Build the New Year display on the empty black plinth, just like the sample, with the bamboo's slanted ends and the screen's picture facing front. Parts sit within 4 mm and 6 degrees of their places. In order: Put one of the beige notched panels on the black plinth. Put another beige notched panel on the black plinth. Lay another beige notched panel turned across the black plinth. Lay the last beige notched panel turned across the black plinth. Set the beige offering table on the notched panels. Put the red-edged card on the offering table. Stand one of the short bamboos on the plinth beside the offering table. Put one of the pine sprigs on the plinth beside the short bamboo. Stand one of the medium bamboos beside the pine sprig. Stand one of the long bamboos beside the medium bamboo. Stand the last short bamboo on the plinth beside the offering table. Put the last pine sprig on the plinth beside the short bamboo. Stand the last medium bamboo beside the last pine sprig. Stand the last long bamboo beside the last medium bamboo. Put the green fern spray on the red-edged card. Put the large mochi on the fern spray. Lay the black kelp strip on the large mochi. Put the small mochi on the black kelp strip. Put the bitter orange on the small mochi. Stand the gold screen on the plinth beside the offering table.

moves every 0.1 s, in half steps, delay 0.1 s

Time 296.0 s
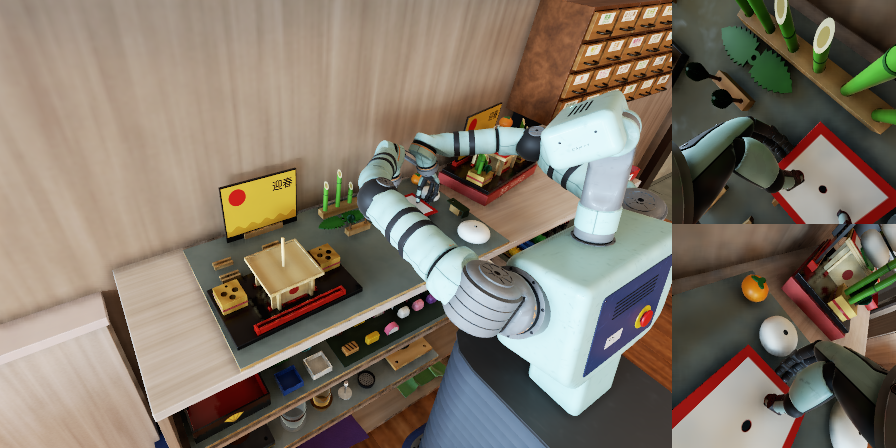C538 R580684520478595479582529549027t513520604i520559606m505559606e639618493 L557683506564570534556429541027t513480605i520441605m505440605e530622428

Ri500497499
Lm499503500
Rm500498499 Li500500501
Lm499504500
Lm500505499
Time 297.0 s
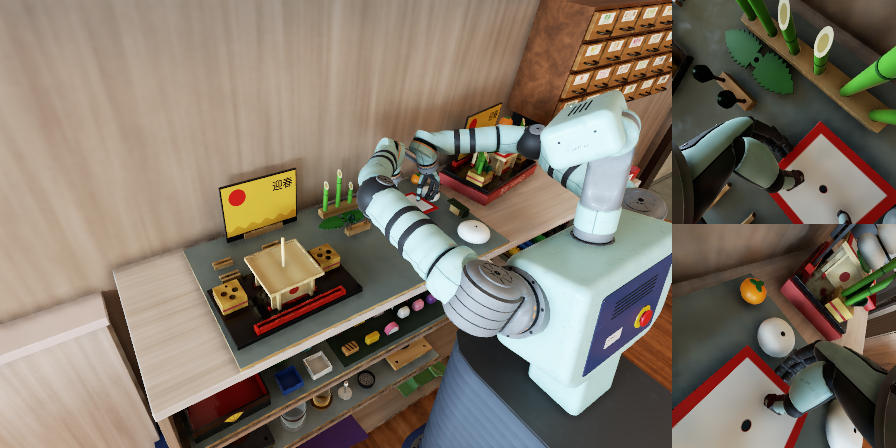C538 R580681520478595479582529549026t513520604i520559605m505559605e639615493 L557679506563570534556429542027t513480605i520442606m506440606e530620427

R484394445501498502500 L489394445501498502500i501499499
R478396423502498503500m500497500 L481396423501498502500
R473406407502498503500e485452479 L475404408503498501500
R470414399501498502500 L474412399501498502500
R467420396501498502500i499497499m501497499 L472420396501500502500i500500501
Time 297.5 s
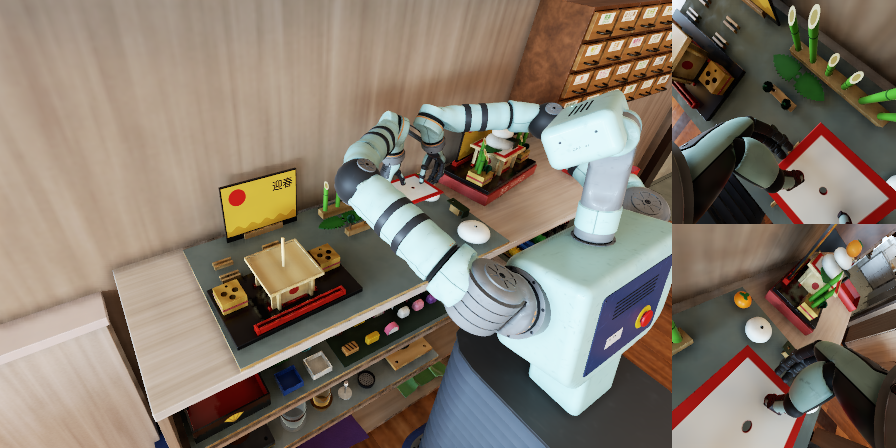C538 R575655504477595481581530550026t513520604i520559605m505559606e639599489 L551654489561570537557429541026t513480605i520441605m505442605e515602412

R468426391501498504500 L472424393501500502500
R467430389501498504500 L473428390499498503500m501503500
R468432391m500498499 L473430390499500503500
R471444398499498503500i500498500 L474444399
R475464411 L479466413498500501500m500503499
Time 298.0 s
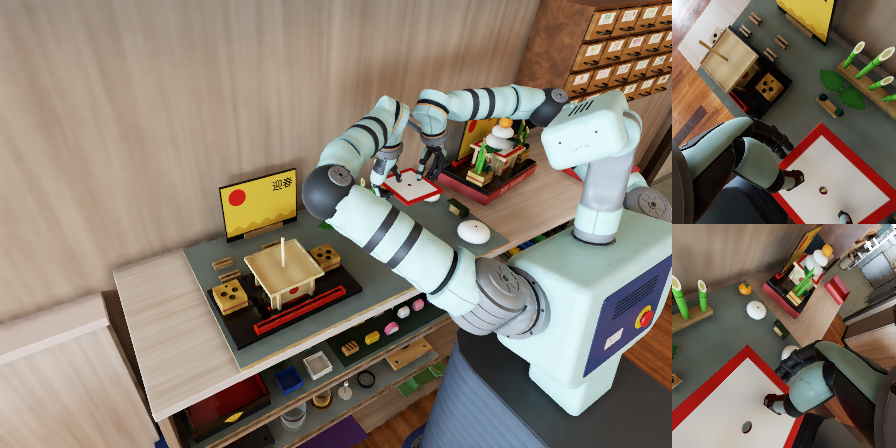C538 R565636476475595483580531552026t513520604i519558605m506558605e630587479 L542634460559571539558430540026t513480605i521441606m506442605e503591384

R483490436 L486490441
R494516470 L496514473
R500522493e491524508 L503522493
Re495516506 L504510499500500500500
R502502499 L504500499
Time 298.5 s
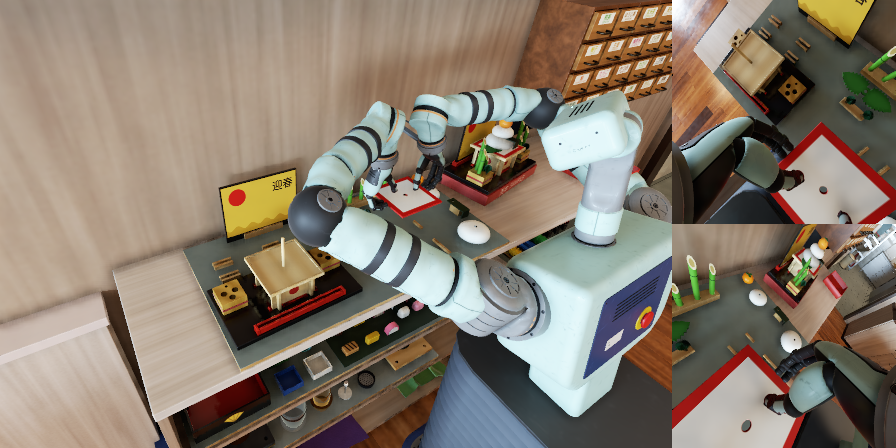C538 R560635462474595482579532553026t513520604i520559605m506559605e624587475 L538633447558571539559430541027t513480605i521441606m506442605e500591371

hold
Lm499503500
Rm499498500
Ri500498500
Lm500503499
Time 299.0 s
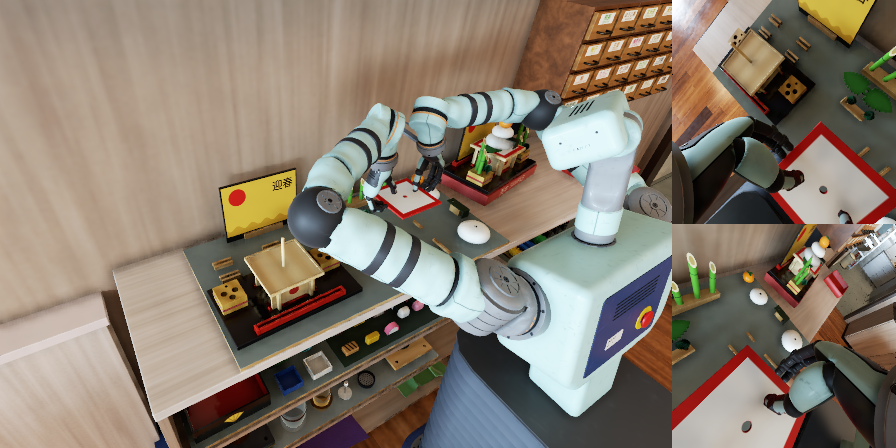C538 R560635462474595482579532553026t513520604i520559605m506559605e624587475 L538633446558571539559430540027t513480605i521441606m505441605e500592371

L506498501
Rm500497499
L504498499
Ri500497499 B501501500
B501502500
B500503500
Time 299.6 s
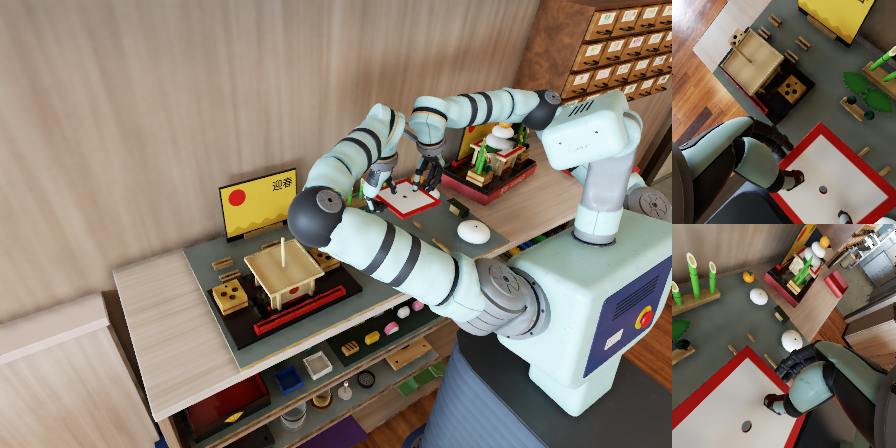C538 R560635462474595482579532553026t513520604i520559606m505559605e624587475 L538633447558571539559430540027t513480605i521441606m505441605e499592371

B500504500
B501504500
B501505500
B501505500
Rm501497499 B501506500
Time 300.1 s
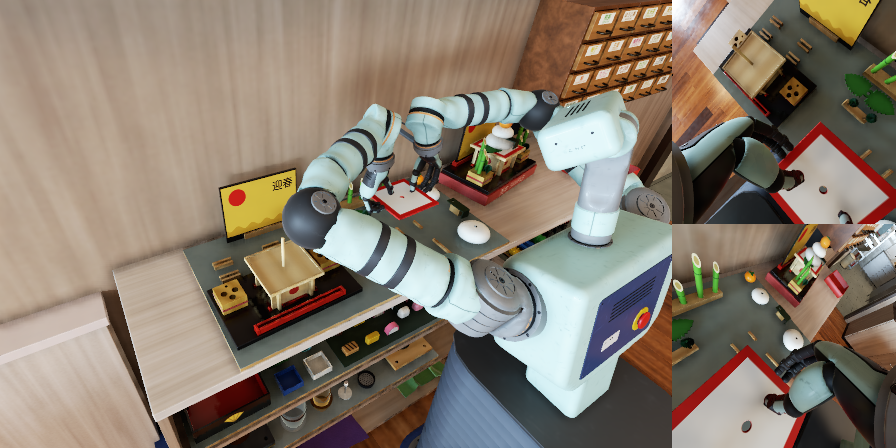C538 R558635461474595482579532553026t513520604i520558605m505559605e622587474 L535633446558571539559430540027t513480605i521441606m505441605e497592370

B501507500
B501507500
Ri500498500m500498499 Li499501500m501504499 B501508500
B501509500
Li499501499 B501509500
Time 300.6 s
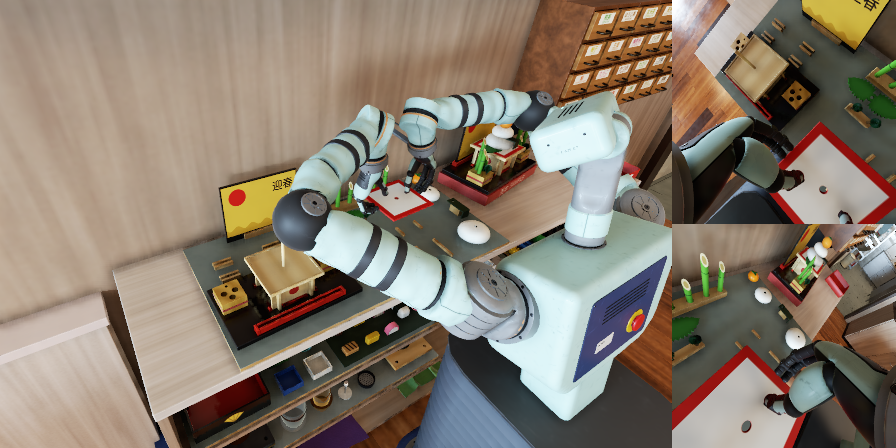C538 R555635460474595482579532553026t513520604i520558605m506558605e618587472 L532633444558571539559430541027t513480605i520441606m505441605e494592368

Rm499498500 B501509500
Ri499497500 Lm499503499 B502509500
B502510501
B501510501
Li501499501 B501510500
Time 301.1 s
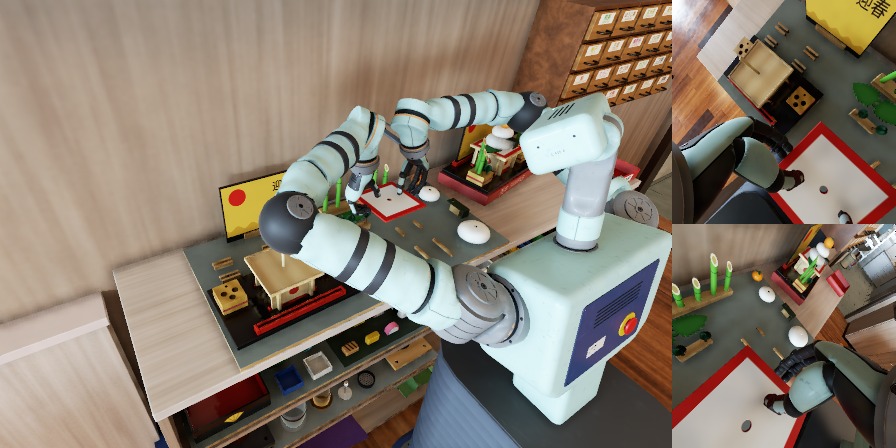C538 R550635458474595482579532553026t513520604i520559606m505559605e613587470 L527633442558571539559430541026t513480605i519442605m506442605e489592366

Lm500503500 B502510500
B502510500
Ri500497499 B501511500
B501511500
B502510500
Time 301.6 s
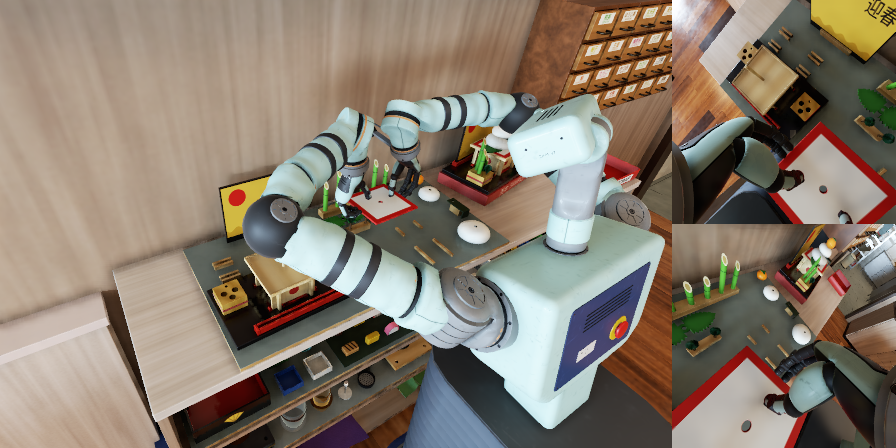C538 R544636455474595482579532553026t513520604i520559606m505559605e608587468 L522634440558571539559430541027t513480605i520441606m506441606e484592364

B502510500
B501510500
B501510500
Lm499504499 B502510500
B502509500
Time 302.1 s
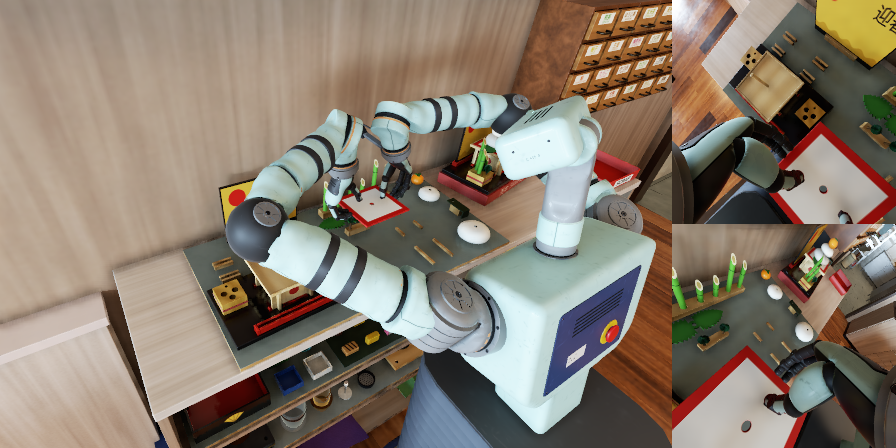C538 R539635453474595482579532553026t513520604i520558605m505559605e603587466 L516634437558571539559430541027t513480605i520441606m506441606e478592361

Rm500497499 B501509500
Ri499498499 Lm500505499 B501509501
B501508501
B501507500
B501506500
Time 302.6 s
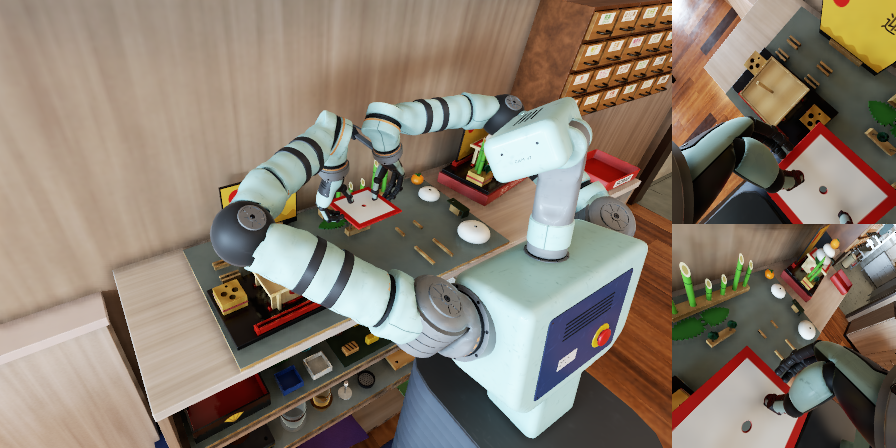C538 R534635451474595482579532553026t513520604i520559605m505558605e598587464 L511633435558571539559430541027t513480605i520441606m505441605e474592359

Rm500498500 B501506500
B501506500
B501505500
Lm500504499 B501504500
Ri500497500 B500503500
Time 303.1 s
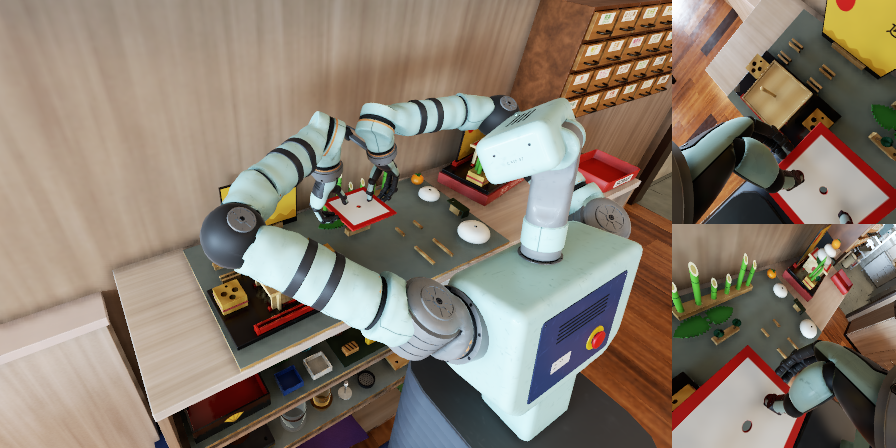C538 R531635449474595482579532553026t513520604i519559605m505559605e595587462 L508634434558571539559430541027t513480605i520441606m505442605e471592358

Ri501497500 Lm501504498 B500503500
Rm500497499
hold
Lm500503499 B500501500
hold
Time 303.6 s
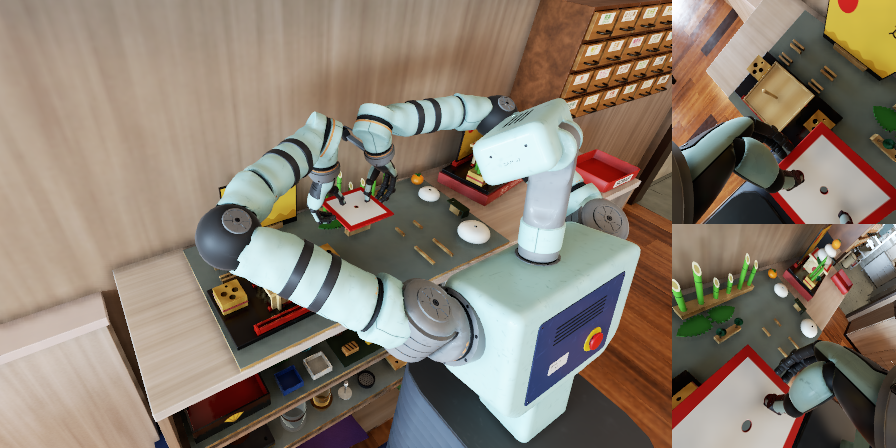C538 R530635449474595482579532553026t513520604i521559605m505559605e594587462 L507633433558571539559430541026t513480605i520441606m506442604e470592357

Lm499502500 B501502500
Ri499497499 B501504500
B501505500
B501507500
B501508500
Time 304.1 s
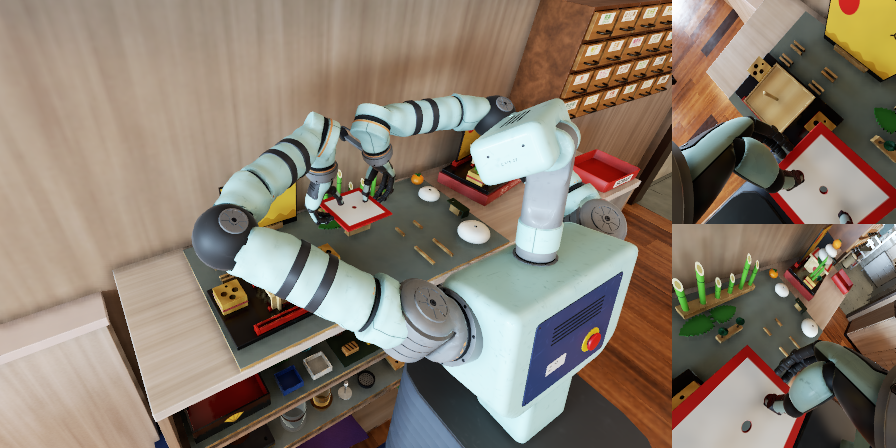C538 R529635448474595482579532553026t513520604i520558605m505559605e592587461 L506634433558571539559430541027t513480605i520441606m505442605e468592357

B501508500
Ri499498500 B501509500
B501510500
B502510500
Lm500502500 B502510500
